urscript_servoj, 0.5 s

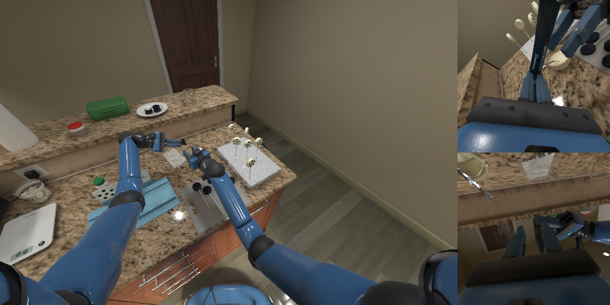R joints -32 26 90 13 -38 -13, 668 183 1076, 75 63 -20, -64 76 -2, 36. L joints 21 50 54 69 -97 55, 724 245 1077, 30 -87 -38, -73 4 -68, 7. Torso joints 663. Base. Camera 113 -1 1594, 72 -2 -69, -2 -100 0
servoj([-0.5504, 0.4508, 1.5696, 0.2338, -0.6679, -0.2331]) # right
rq_move(157) # right
servoj([0.3705, 0.8721, 0.9398, 1.1983, -1.6954, 0.9541]) # left
rq_move(235) # left
set_torso([0.663])
set_base([0.000, 0.000, 0.0000])

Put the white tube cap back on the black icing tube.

servoj([-0.4609, 0.3243, 1.7115, 0.3626, -0.6983, -0.3537]) # right
servoj([0.3484, 0.9444, 0.8857, 0.9060, -1.5349, 0.5116]) # left
rq_move(242) # left
set_base([0.000, 0.000, 0.0004])
